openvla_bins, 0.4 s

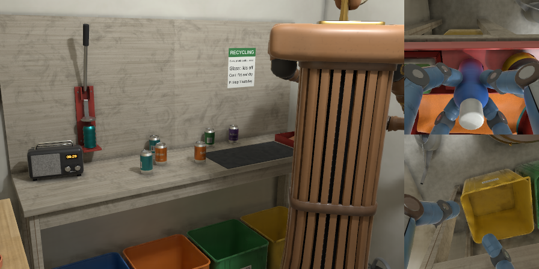R 779 148 2350, -2 97 26, -87 -14 47, 50, tips 0 -35 179, 146 0 158, 0 35 179, -146 0 157. L 763 -53 2658, -2 97 24, 97 8 -24, 37, tips 0 28 178, 29 0 178, 0 -28 178, -27 -1 179. Base. Camera 739, 1 -97 -26

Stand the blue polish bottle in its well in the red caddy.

128 128 128 128 128 128 65 128 128 128 128 128 128 128 128 128 128 128 128 128 136 130 128 128 128 29 128 128 128 128 128 128 128 128 128 128 128 128 128 128 128
